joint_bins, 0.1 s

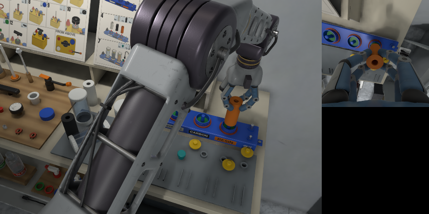R joints 17 44 75 0 61 58, 931 -198 152, 0 -1 -100, 27 -96 1, 12, tips 19 -15 146, 18 13 145, -18 15 145, -18 -16 146. Torso joints 392. Camera 287 -162 748, 66 21 -72, 32 -95 2

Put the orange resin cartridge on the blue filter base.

128 128 128 128 127 128 0 128 128 128 128 128 128 128 128 128 128 128 128 128
